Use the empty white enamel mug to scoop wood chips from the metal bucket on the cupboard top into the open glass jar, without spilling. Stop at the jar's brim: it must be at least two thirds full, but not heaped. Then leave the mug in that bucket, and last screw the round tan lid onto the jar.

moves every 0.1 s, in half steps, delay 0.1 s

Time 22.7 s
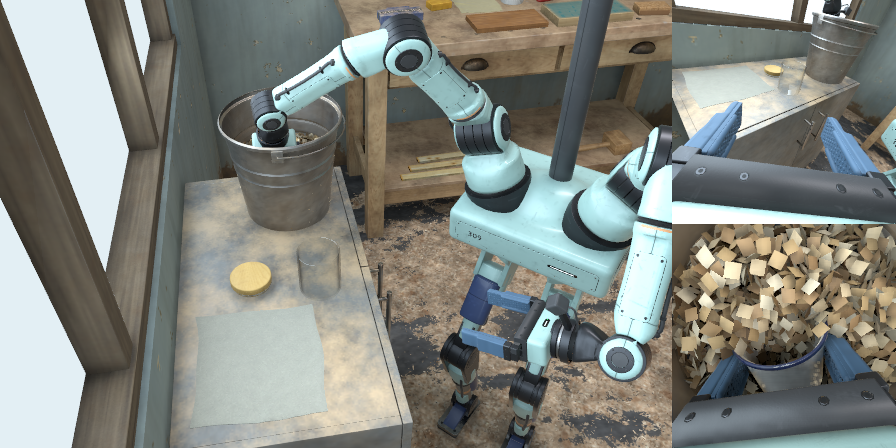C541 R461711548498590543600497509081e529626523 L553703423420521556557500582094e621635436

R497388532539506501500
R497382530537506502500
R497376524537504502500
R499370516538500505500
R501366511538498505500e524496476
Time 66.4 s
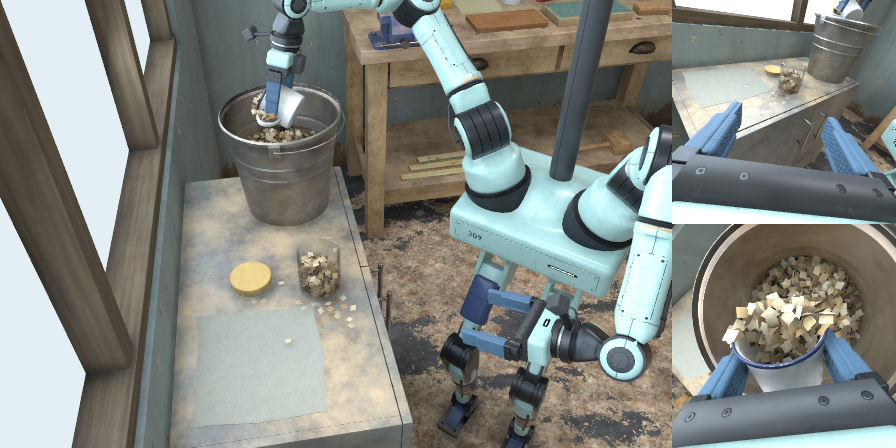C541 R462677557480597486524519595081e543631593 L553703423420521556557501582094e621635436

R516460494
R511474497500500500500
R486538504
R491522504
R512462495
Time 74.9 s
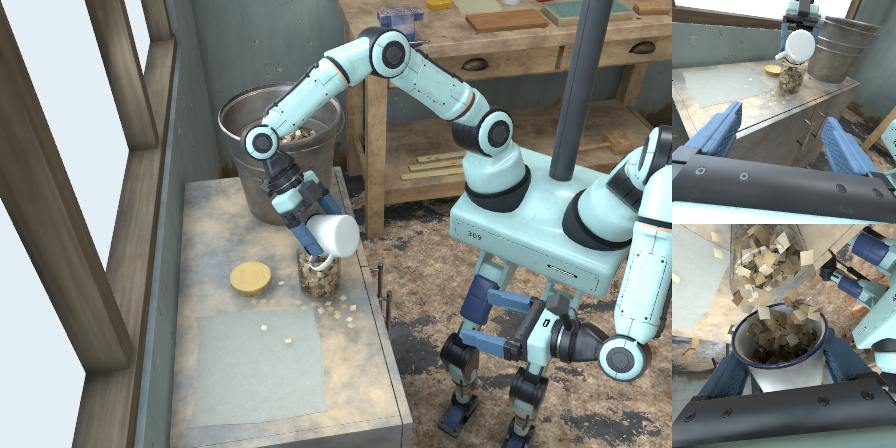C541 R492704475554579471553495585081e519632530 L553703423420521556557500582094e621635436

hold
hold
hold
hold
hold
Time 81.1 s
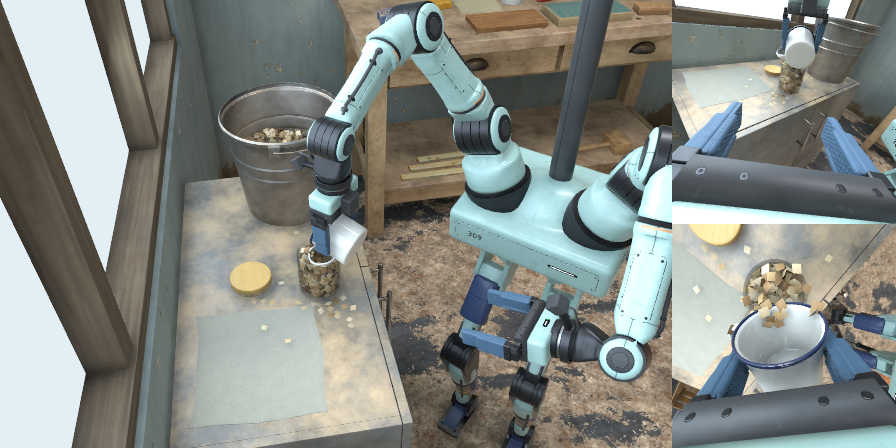C541 R494701473498600508556494583081e535620528 L553703423420521556557500582094e621635436

R502492499521500533500
R504490499523498534500
R502488499521500533500
R503490497519500528500
R501490498514500523500
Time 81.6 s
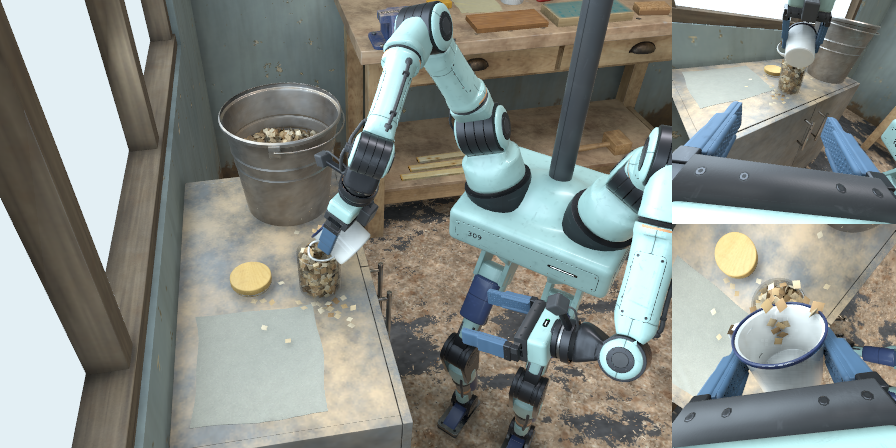C541 R495699473472593525557495582081e538619523 L553703423420521556557500582094e621635436

R501494498509500513500
hold
R502500501
hold
hold
hold
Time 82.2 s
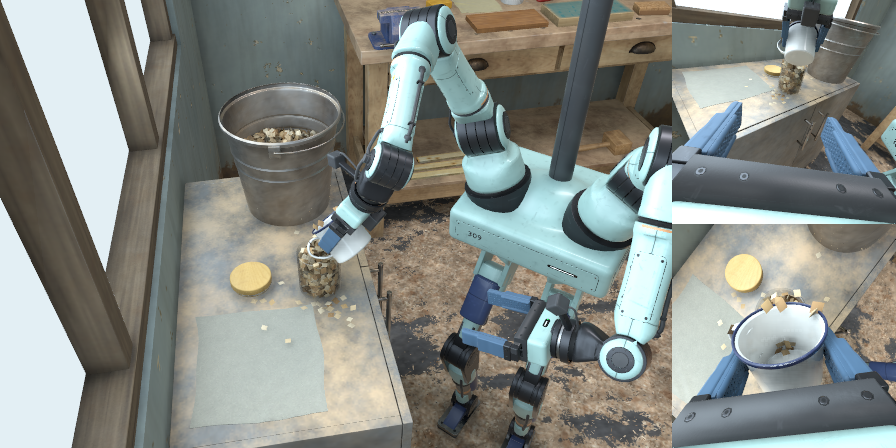C541 R495698473462587531558496581081e540619520 L553703423420521556557500582094e621635436

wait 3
R494484515499502498500
R488466534495504496500
R479444556492506493500
R475432570488508490500
R469424578488510490500
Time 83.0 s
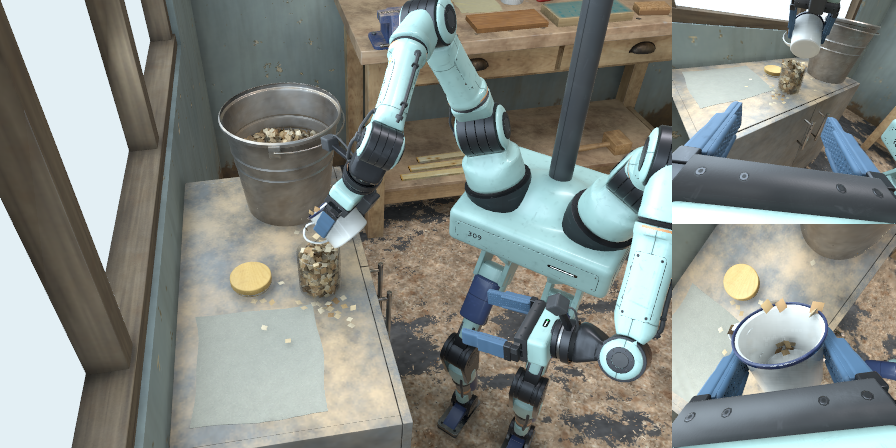C541 R493691479466589529560497580081e540617527 L553703423420521556557500582094e621635436

R468424580486510490500
R468426580488510490500
R469426583487510488500
R467428584487510488500
R466432586487512488500
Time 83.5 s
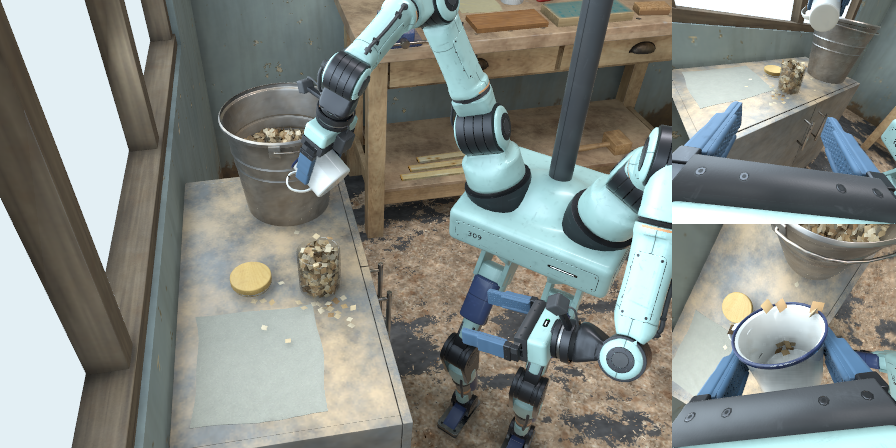C541 R486674498476595521566500575081e544613544 L553703423420521556557500582094e621635436

R466438588486512490500
R465442590486512490500 L498500501
R464450596486510490500 L490502514501498498500
R461458599487510488500 L476506531
R460472601487512488500 L463508549499494498500
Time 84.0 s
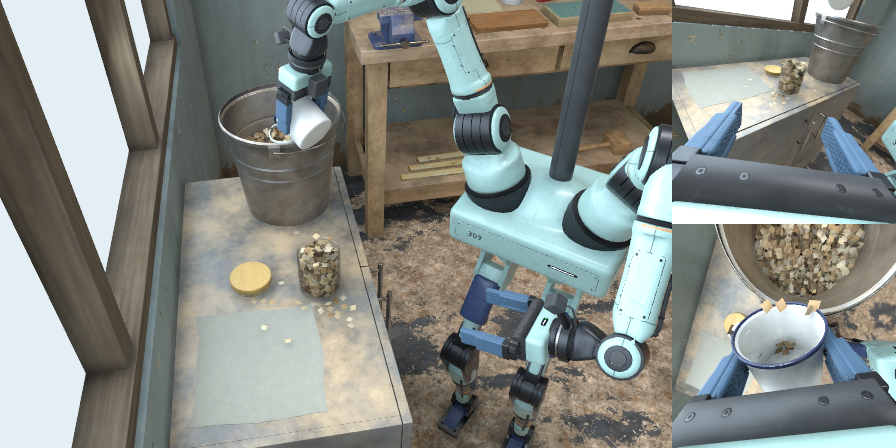C541 R476660521488599511573501569081e547612554 L551703425419521555557500582094e621634437

R457484602485512487500 L454510564499494498500
R459496603487512488500 L449508573499492498500
R459508603486510490500 L451510575499492498500e481482530
R465532590486510490500 L450510577499492498500
R470556573486512490500 L451510575499492498500
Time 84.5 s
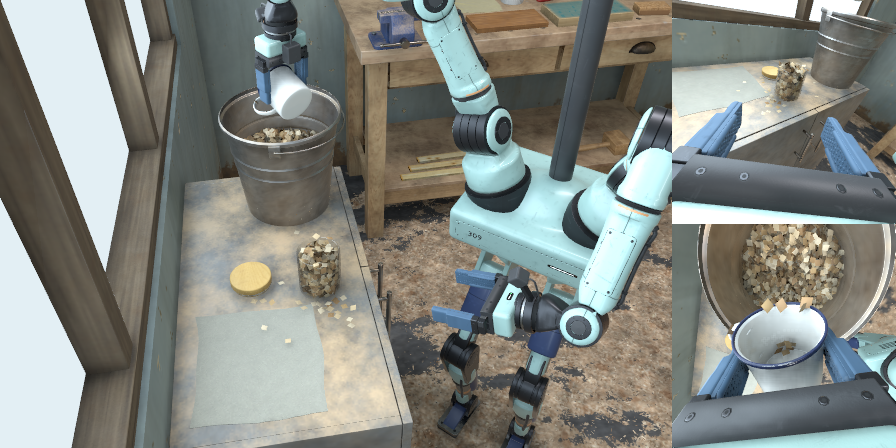C541 R468659543497600501578501562081e543614553 L541705439417523551552500585094e619631441

R484580539486512490500 L447510574499492498500
R497596512488510490500 L448510572499492498500
R504604495492506493500 L446514570499492498500
R505604491495504494500 L445518567499492498500
R504598493 L440522564499494498500e452510528
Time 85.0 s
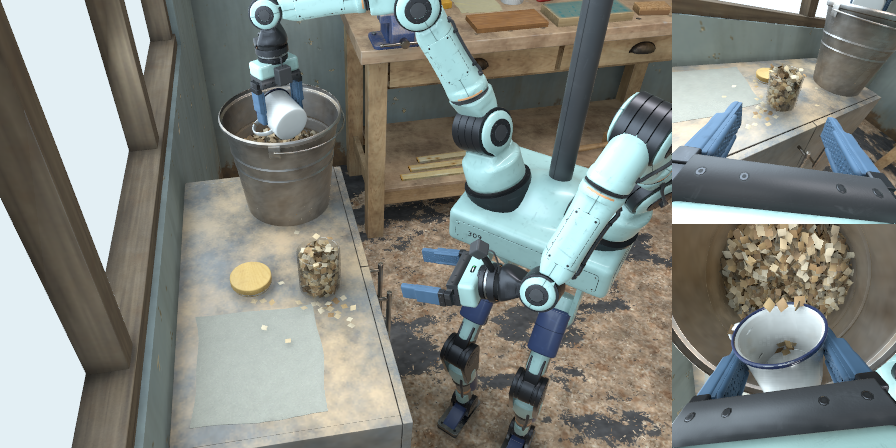C541 R465682549505600492583501556081e537617550 L528708457414525545546500589094e612629448

R503594497 L435526558499494498500
R502590501 L435530550499494498500
R500584500 L438532540501494498500
R500570500 L443532531500494500500
R500552500 L445532525500494500500
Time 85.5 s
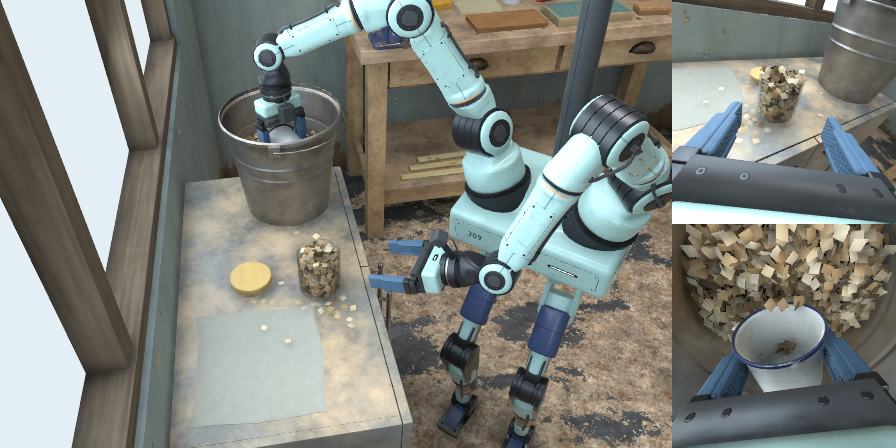C541 R466702548505600492583500556081e533619548 L513715468413527541542499591094e600634453

R500542500 L448532522498494499500
R500538500 L448532520
R502534501 L456528516499496498500
R500526500 L465522513
R500514500 L481512507
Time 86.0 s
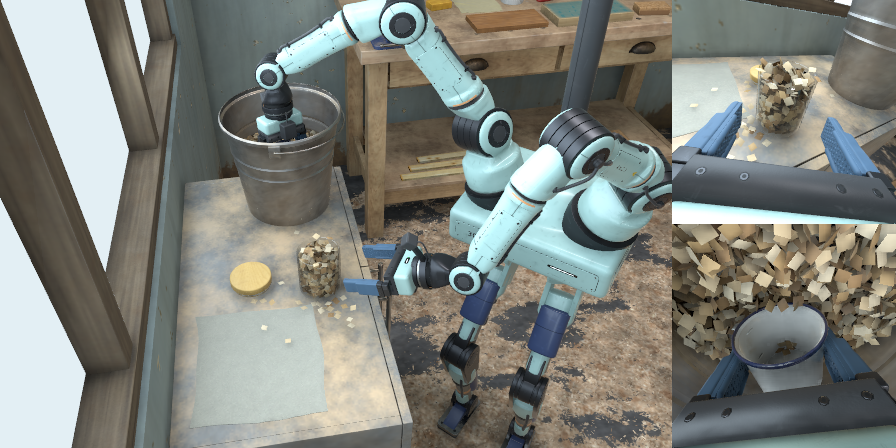C541 R466710548505600492583500556081e530621546 L503721473412528538539500592094e592640456

hold
hold
hold
L500500500
hold
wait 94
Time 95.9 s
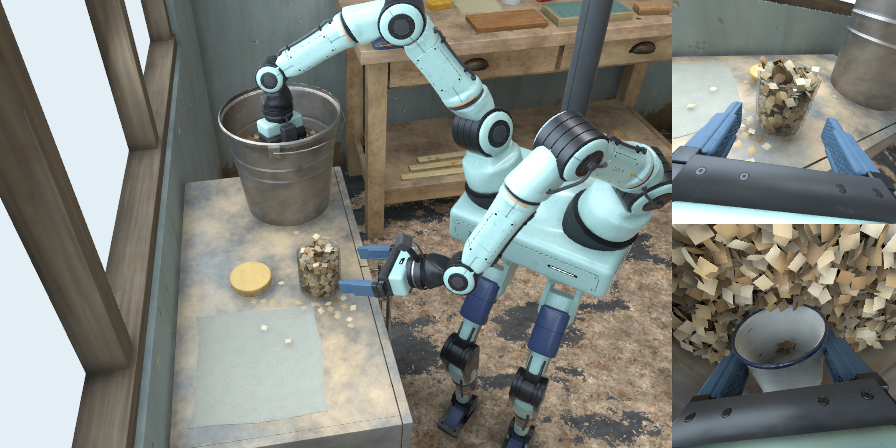C541 R466712548505600492583500556081e530621546 L501723473412528537539500592094e590641457

hold
hold
hold
hold
hold
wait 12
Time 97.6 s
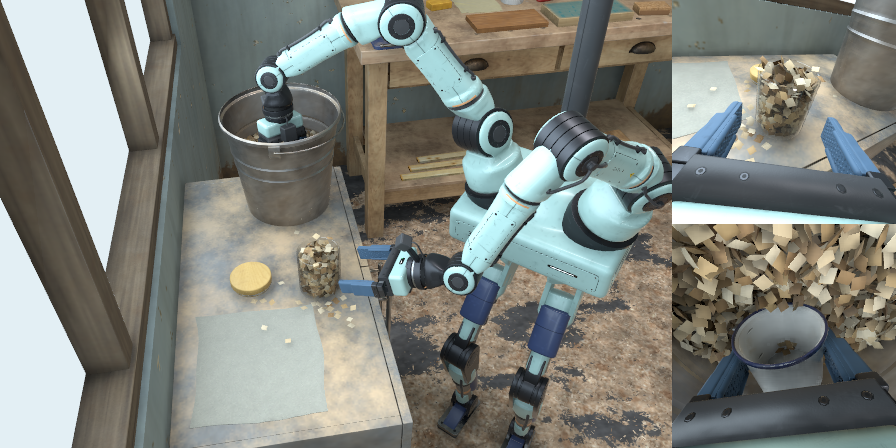C541 R466712548505600492583500556081e530621546 L501723473412528537539500592094e590641457

hold
hold
hold
hold
hold
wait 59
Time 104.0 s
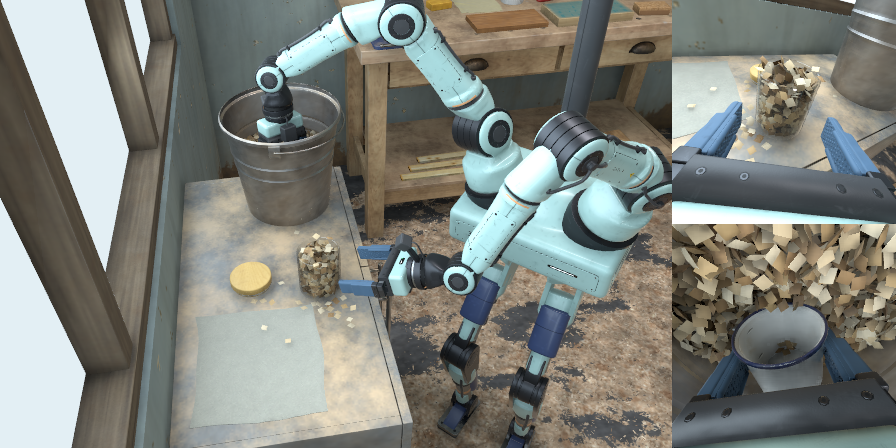C541 R466712548505600492583500556081e530621546 L501723473412528537539500592094e590641457

hold
hold
hold
hold
hold
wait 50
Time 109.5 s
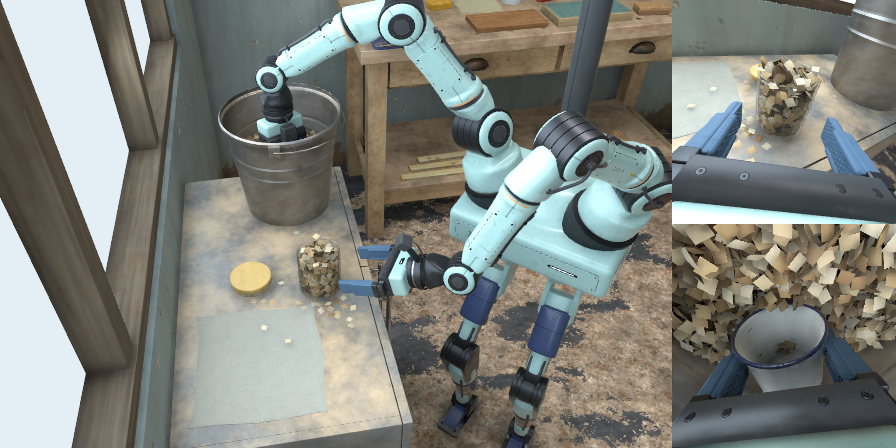C541 R466712548505600492583500556081e530621546 L501723473412528537539500592094e590641457

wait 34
L498502501
L486506506
L469514512e477520516
L450522521
R500498500 L438526526
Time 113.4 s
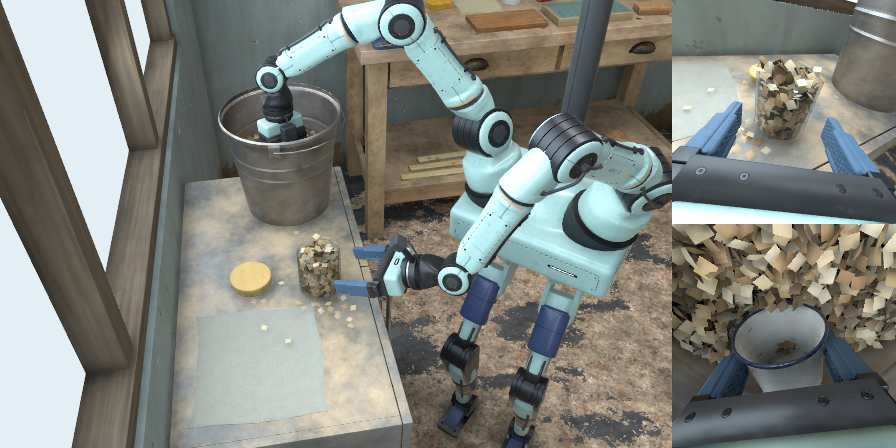C541 R466712548505600492583500556081e530621546 L497724474412528538539500592094e589643458

R500486500 L440524526
R501470498 L450518523
R501448498 L459514517
R500432500 L464512515
R500422500 L471510512
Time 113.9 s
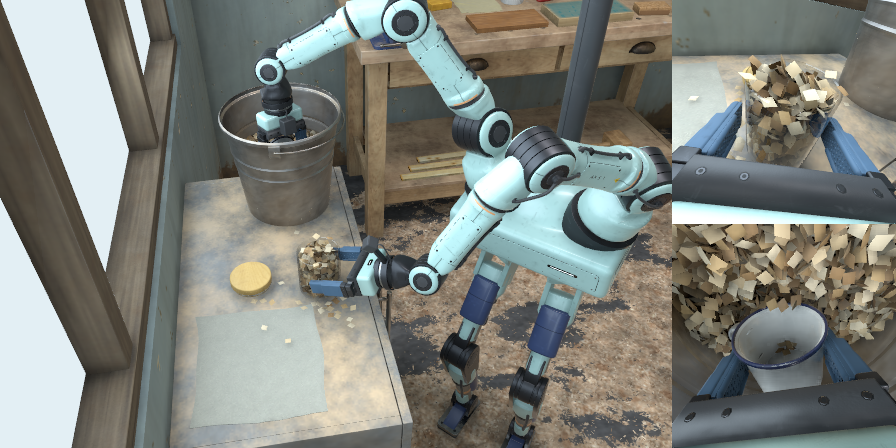C541 R466705548505600492583500556081e532620547 L485729480412528538539500592094e581651462

R500416500 L478506510
R500408500499500502500 L488502505
R500400500499500504500 L496500501499500502460
R501396502500500506500 L500500500499500502460
R500398506499500510500 L500500500500500500490
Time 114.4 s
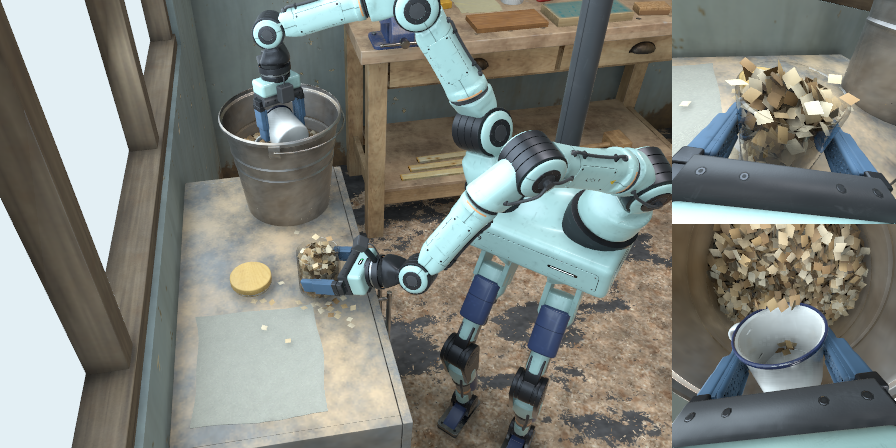C541 R466684548503600492583502556081e537617550 L481730481411527537539500592091e579654463

R500402521500500515500 L500488500500500500490
R500412535501500519500 L500474500500500500490
R500430556501500523500 L500452500
R500450571500500527500 L500434500
R499470583500500529500e554488551 L500414500e529444508
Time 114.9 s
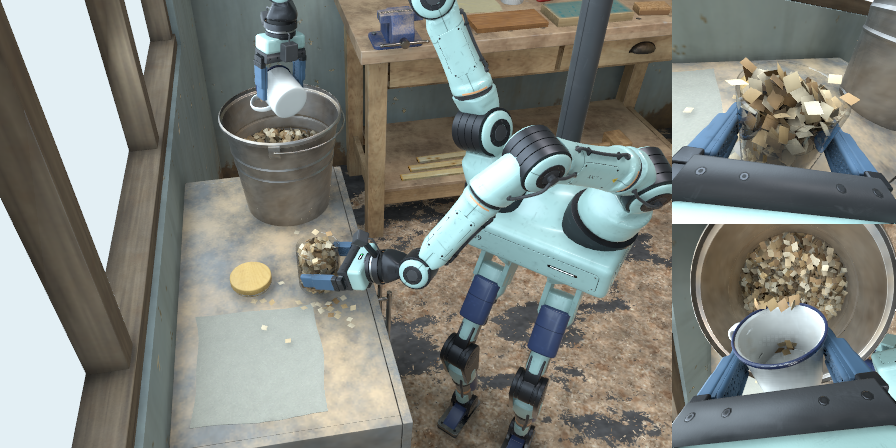C541 R465664556489599492582513556081e545613557 L481725481412528537539500592091e580652463

R499482589502502530500 L499400502
R499488589502500530500 L499392504499502502500
R499490587502500530500 L498390506500504500500
R501488575501500525500 L497390510500506500500
R500488556500500521500 L494390515
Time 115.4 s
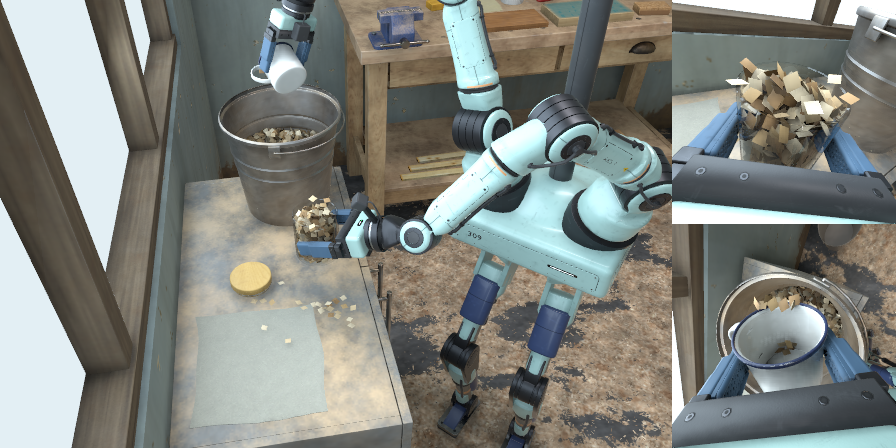C541 R465661576466594492577532556081e557611568 L481702482412528539540500592091e588638465

R501492534500500513500 L491394522501506502500
L488398528e525466520
L487402530502506501500e520470525
L485402535500506500500
L484406541
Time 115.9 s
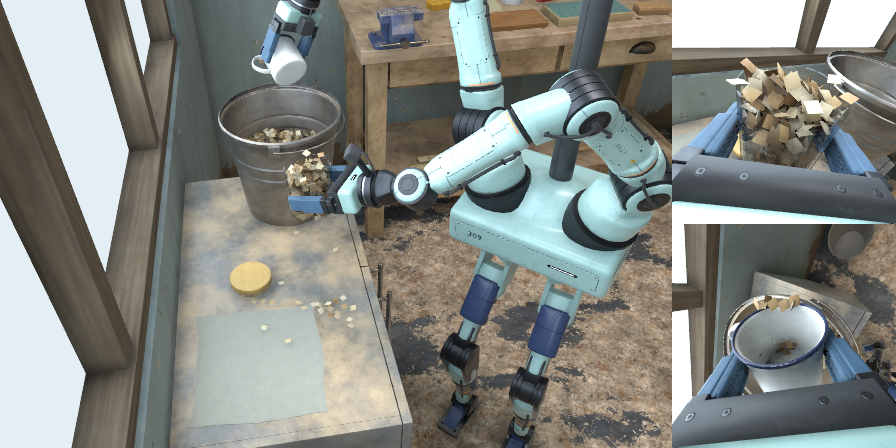C541 R465659582459591493574537556081e562611571 L478677489414527543545499589091e596628469

L480410546499504502500
L475424557499504502500
L470438566502506501500
L467462578
L466478580502504501500
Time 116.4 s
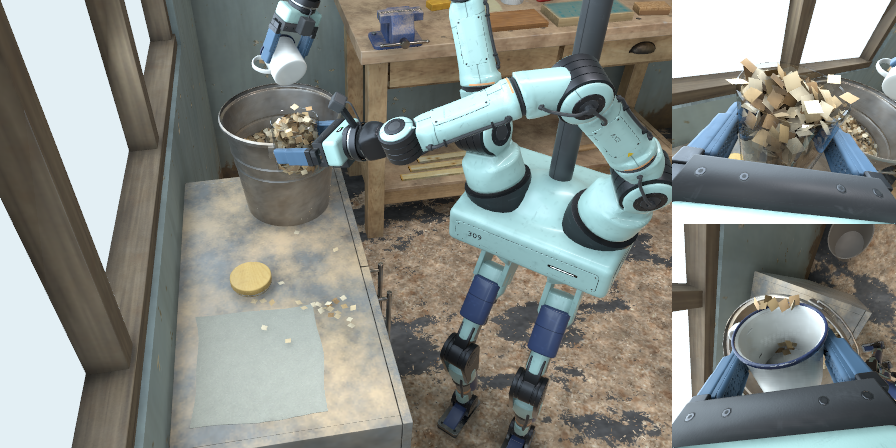C541 R465659582459591493574537556081e562611571 L473661500416527546548500588091e596626475

L466492582502504501500
L466498582
L466502582502504501500
L464504579499502502500
L467500563491502504500
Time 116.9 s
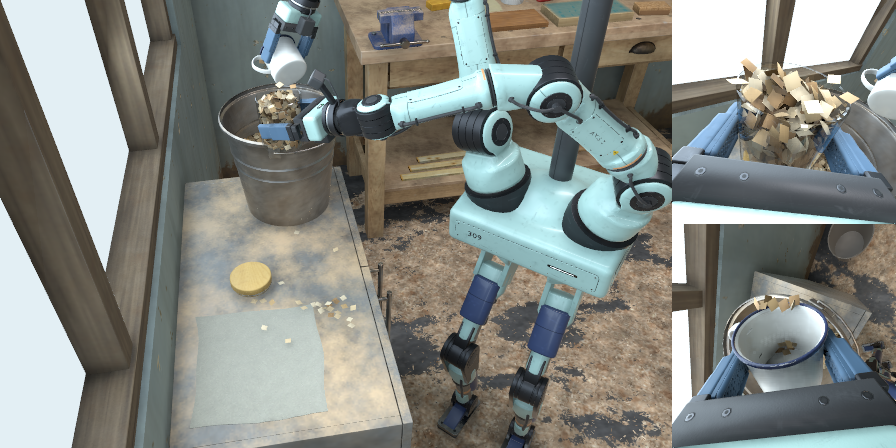C541 R465659582460591493574537556081e562611571 L465660519417527549551499586091e588631486

L471494550484500506500
L479488527476500510500
L486490511472500511500
L490490497468500509500
L493492496468500509500
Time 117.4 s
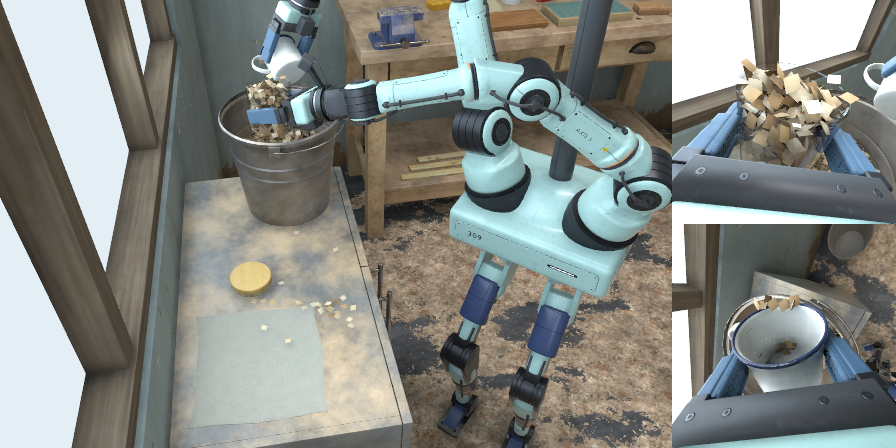C541 R465659582460591493574537556081e562611571 L459659528416531544551518584091e583637497

L495492494468500509500
L496492493469500512500
L497490489467500511500
L498492487468500509500
L499492489468500509500
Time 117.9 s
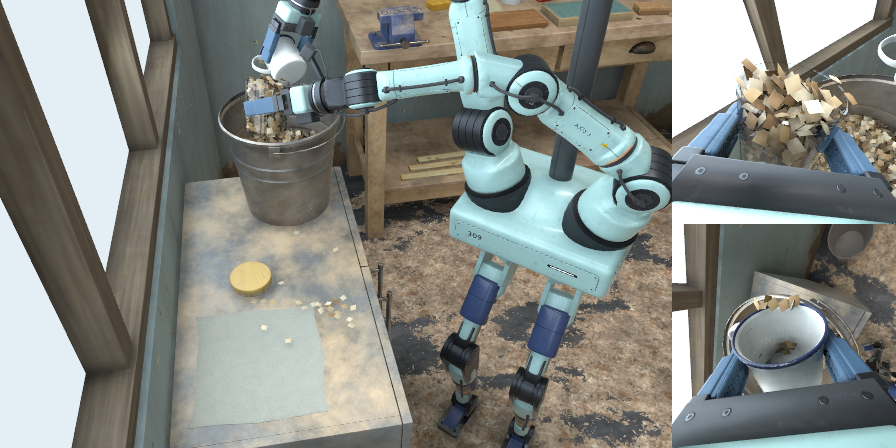C541 R465660582460591493574537556081e562611571 L458658526413534536549541577091e584637500

L500494492470500510500
L500496494474498509500
L500496494479498506500
L501498498488500505500
hold
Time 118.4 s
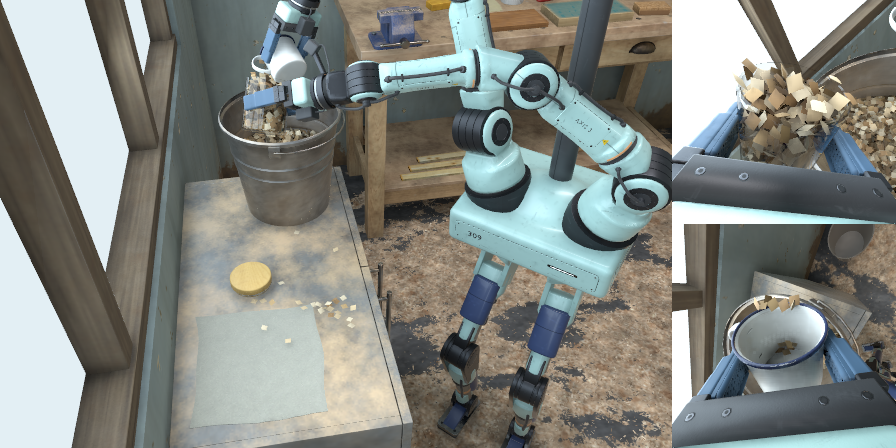C541 R465659582460591493574537556081e562611571 L458657524411536528545559567091e585636504

hold
L501498498500500500500
hold
L500498500
hold
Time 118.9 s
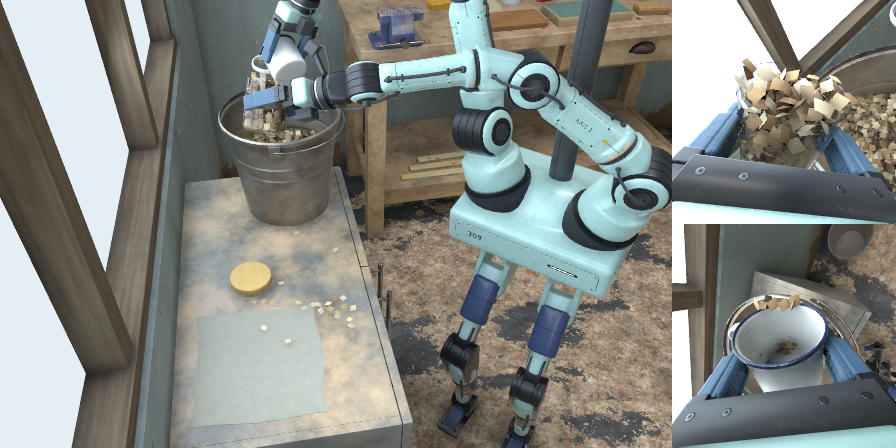C541 R465660582460591493574537556081e562611571 L458657524411536528545560566091e585636504

hold
hold
hold
hold
hold
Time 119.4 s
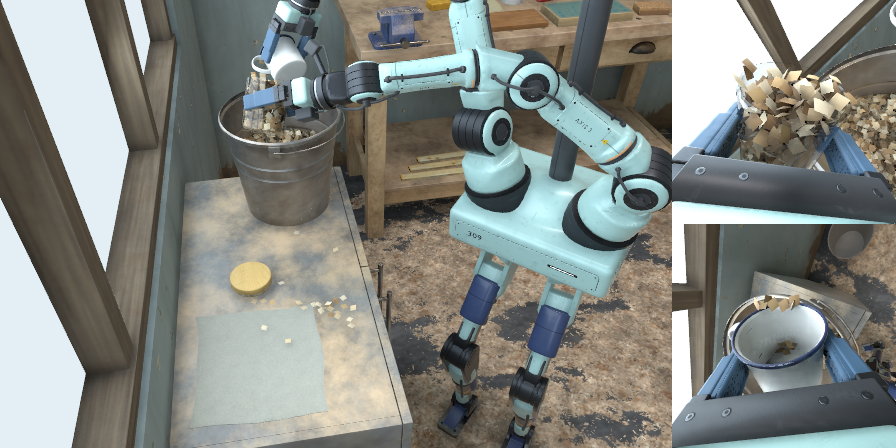C541 R465660582460591493574537556081e562611571 L458657524411536528545560566091e585636504

L501498498491500504500
L501498498481500507500
L501498498475500507500
L501498498475500507500
L501498498474500509500
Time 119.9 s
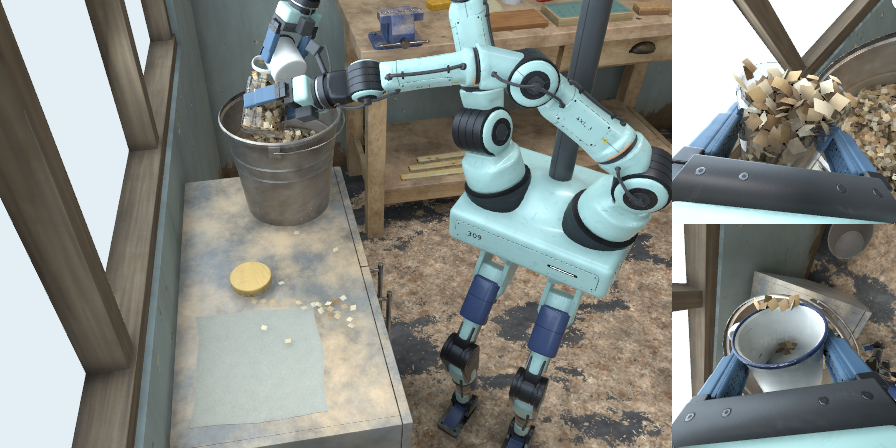C541 R465660582460591493574537556081e562611571 L457657524410536524543570558091e585636506

L501502498474500509500
L502502501474500509500
L502504501475500507500
L500502500
L500500500491500502500
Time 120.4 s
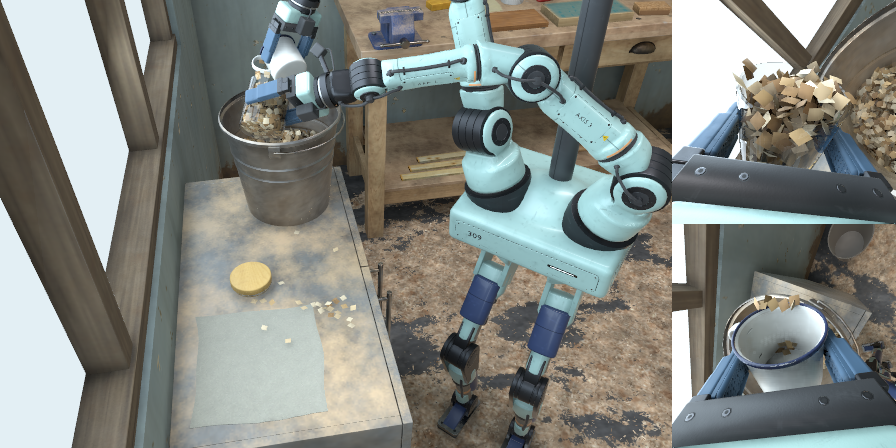C541 R465660582460591493574537556081e562611571 L457658524408534517538581544091e586635508

hold
hold
hold
hold
hold
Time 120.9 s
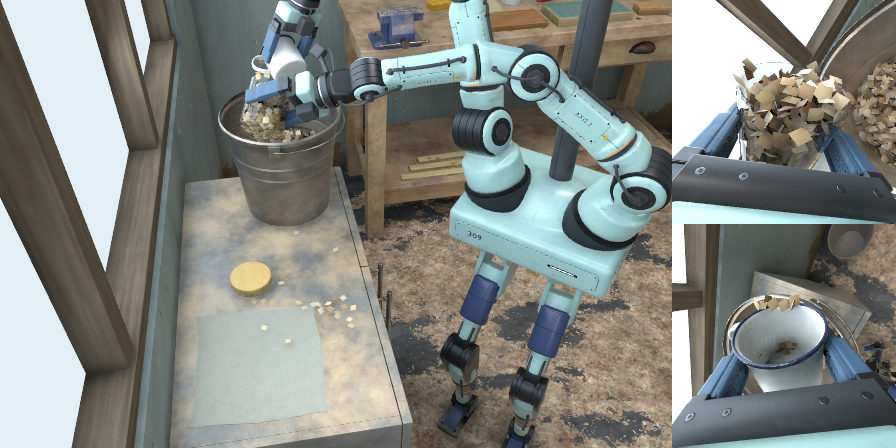C541 R465660582460591493574537556081e562611571 L457658524408535517538582542091e586635509

L500500500491500504500
L502502501481500507500
L501504502474500509500
L501502502477498508500
L501500502484500506500
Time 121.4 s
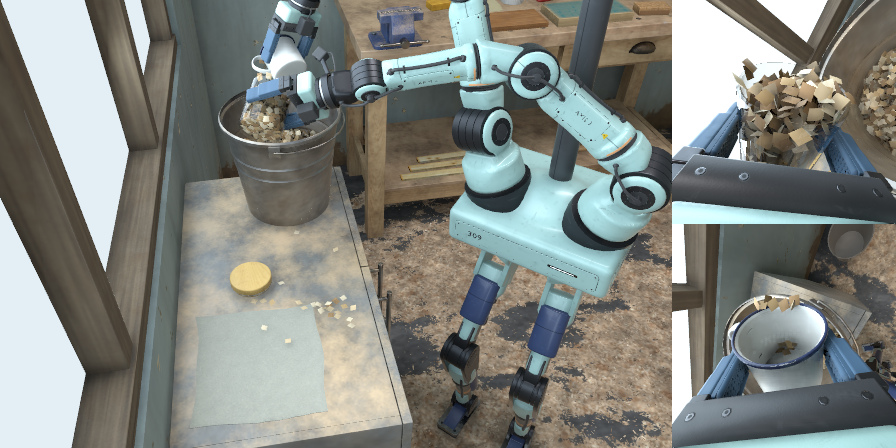C541 R465660582460591493574537556081e562611571 L457659524406533513535588532091e587635511

hold
hold
hold
hold
hold
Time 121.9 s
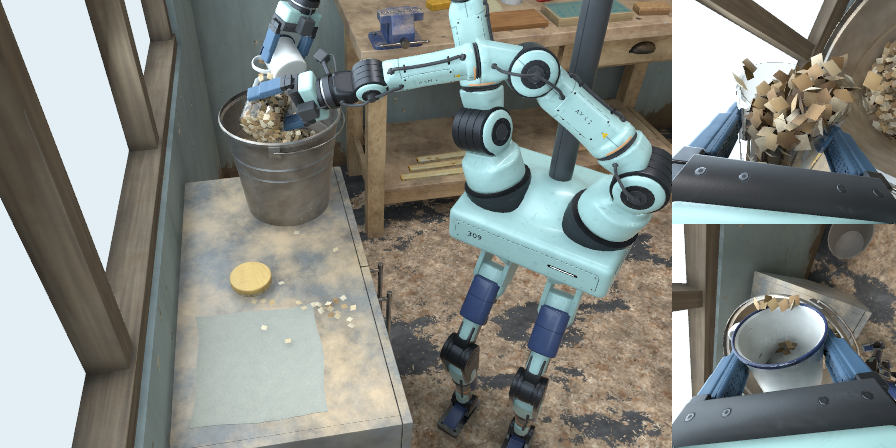C541 R465660582460591493574537556081e562611571 L457659524406532511534590528091e587635512

hold
hold
hold
hold
hold
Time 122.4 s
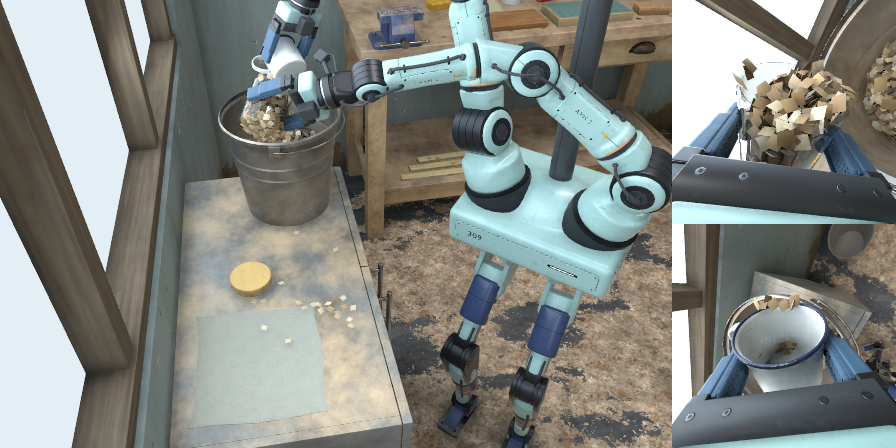C541 R465660582460591493574537556081e562611571 L457659524406532511534590528091e587635512

hold
hold
hold
hold
L501496498507500498500
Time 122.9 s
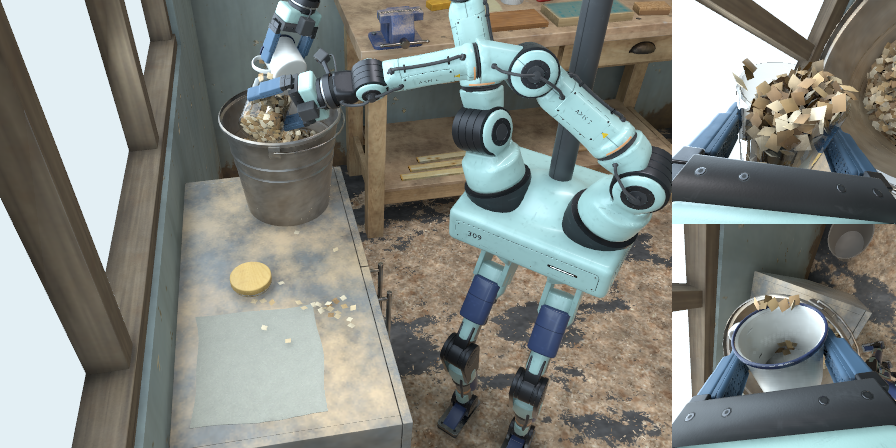C541 R465660582460591493574537556081e562611571 L457659524406532511534590528091e587635512

L501496498516498496500
L499492498528498491500
L501492498534500489500
L501490498539500488500
L500490500541500489500
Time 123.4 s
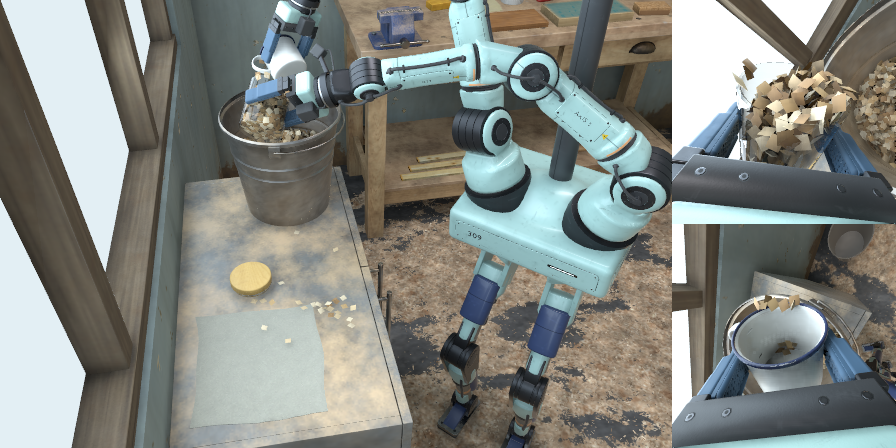C541 R465660582460591493574537556081e562611571 L457659524408535517539581544091e587636510

L499490502541500489500
L501494504541500489500
L503496505541500489500
L505500506541500489500e494504484
L504502507539500488500
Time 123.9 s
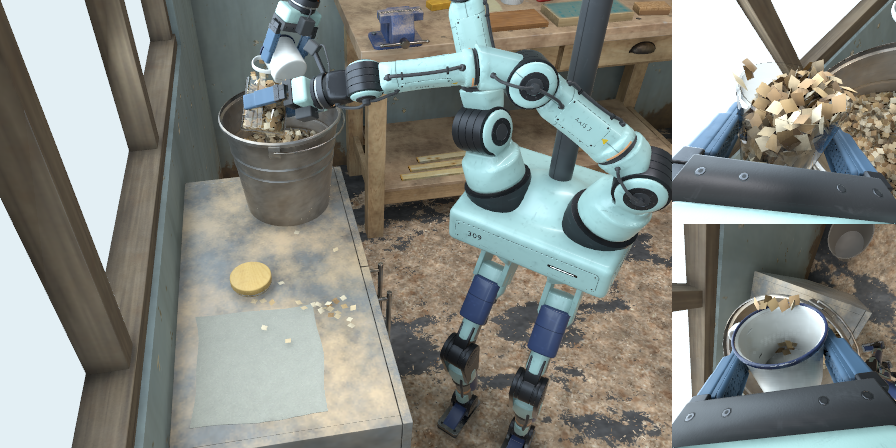C541 R465660582460591493574537556081e562611571 L457657525411536529546556569091e585636504

L504504509539500488500
L505504512541500489500
L505506512541500489500
L504506516541502489500
L505504520541502487500
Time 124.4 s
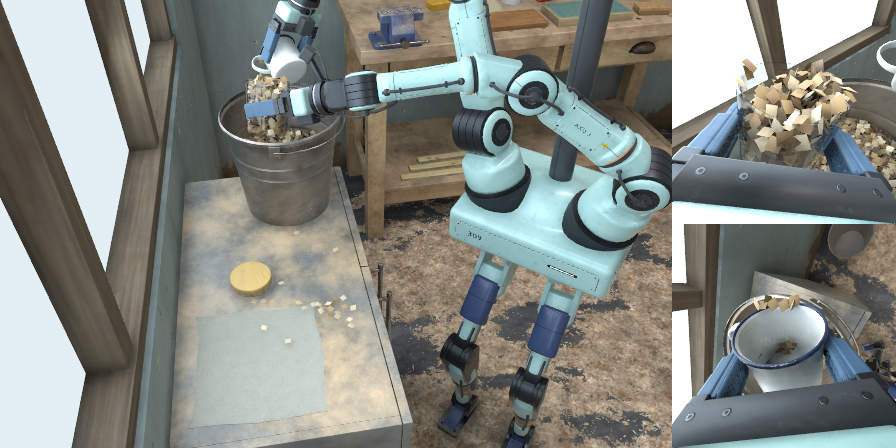C541 R465659582460591493574537556081e562612571 L458659527414533539549530582091e584637501

L506502521543500488500
L508500515543500488500
L513498491543498488500
L518494466543498488500
L528492433541494489500
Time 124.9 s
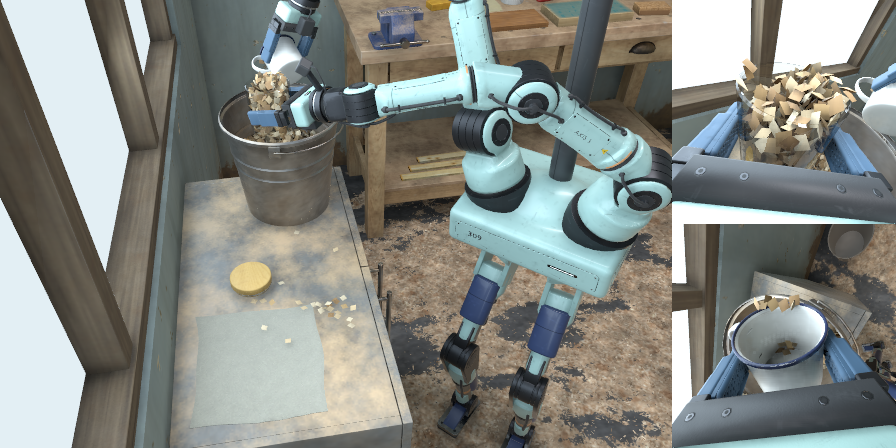C541 R465660582460591493574537556081e562612571 L460659528417525550550492586091e583637493

R501498496 L534490412541494489500
R506492479503498503500 L540494399541494489500e535470425
R514486454508496507500 L541500397541494489500
R520478425513494512500 L544508398540494491500
R526472403515492513500 L546514399542494492500
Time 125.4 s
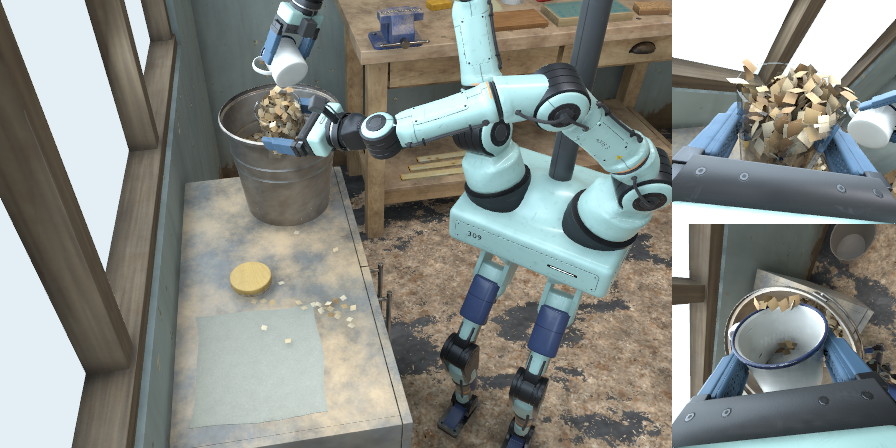C541 R467658575456590496571537559081e567611571 L469659506416515552543460581091e591631475

R528470391516492515500 L548520401540494493500
R529472388518490516500 L547526403535494494500
R527478387518490516500 L545532405529492494500
R528482385518490516500 L545540405523492494500
R528486385518490516500 L541548404511490497500e520504462
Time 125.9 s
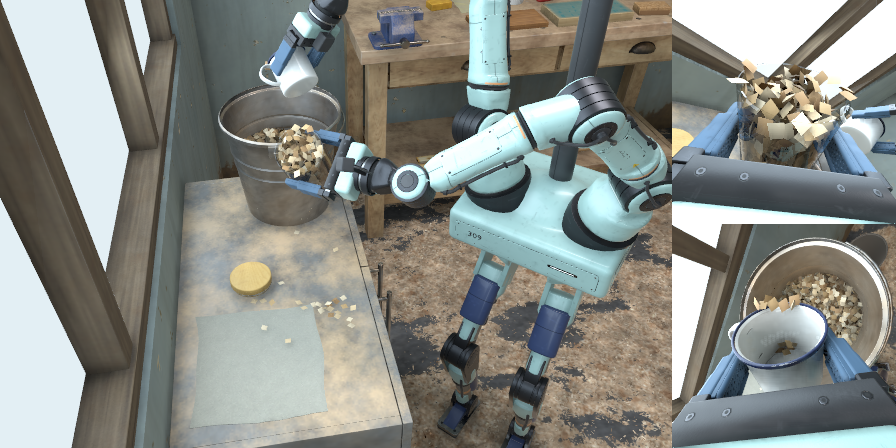C541 R473652549445584505562536569081e577609568 L480666483414506550536438569090e598630461

R528494385520490516500 L539558403501490498500
R527506387522488517500 L534568406487488500500
R524518388522488519500 L531576409477486501500
R522532390522488519500 L528584412468484503500
R518546395522488519500 L527586416462484503500
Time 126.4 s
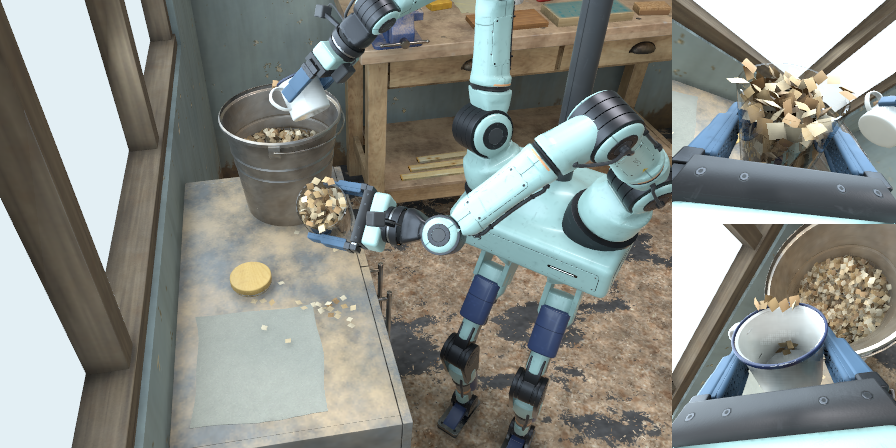C541 R479653526434574513552532579081e578607562 L487680464410509542530444577090e601632455

R514562404522488519500 L525588416460484503500
R511574414522486519500 L524586417458484500500
R506588429522488519500 L527582414461482499500e489520488
R503598440522488519500 L527576414463482498500
R498604451520490516500 L527572414464482496500
